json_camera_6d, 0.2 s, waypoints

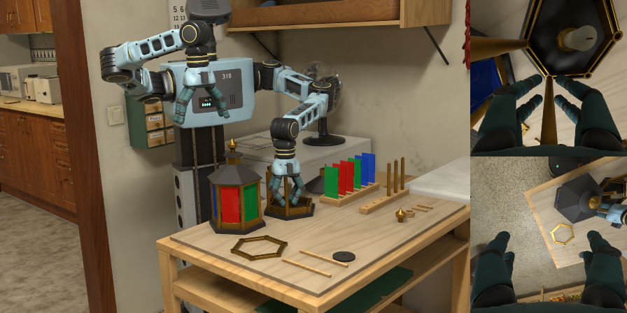R -92 -112 1498, 6 97 24, 91 -15 39, 112, tips 19 -66 131, 19 66 131, -19 66 131, -19 -66 131. L 159 131 1685, 5 97 23, 97 -10 20, 19, tips 19 18 131, 19 -17 131, -19 -17 131, -19 17 131. Base. Camera 616, -6 -97 -24
{"right": {"position": [-0.092, -0.112, 1.498], "rotation": [-0.416, -0.194, 0.888, 0.908, -0.149, 0.393], "gripper": 0.112, "thumb": [0.019, -0.066, 0.131], "index": [0.019, 0.066, 0.131], "middle": [-0.019, 0.066, 0.131], "ring": [-0.019, -0.066, 0.131]}, "left": {"position": [0.159, 0.131, 1.685], "rotation": [-0.220, -0.214, 0.952, 0.974, -0.101, 0.202], "gripper": 0.019, "thumb": [0.019, 0.018, 0.131], "index": [0.019, -0.017, 0.131], "middle": [-0.019, -0.017, 0.131], "ring": [-0.019, 0.017, 0.131]}, "base": [0.000, 0.000, 0.000]}

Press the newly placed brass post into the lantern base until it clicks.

{"right": {"position": [-0.091, -0.112, 1.496], "rotation": [-0.416, -0.195, 0.888, 0.908, -0.148, 0.393], "gripper": 0.112, "thumb": [0.019, -0.066, 0.131], "index": [0.019, 0.066, 0.131], "middle": [-0.019, 0.066, 0.131], "ring": [-0.019, -0.066, 0.131]}, "left": {"position": [0.159, 0.122, 1.682], "rotation": [-0.216, -0.222, 0.951, 0.974, -0.112, 0.195], "gripper": 0.026, "thumb": [0.019, 0.022, 0.132], "index": [0.019, -0.021, 0.131], "middle": [-0.019, -0.021, 0.131], "ring": [-0.019, 0.021, 0.131]}, "base": [0.000, 0.000, 0.000]}
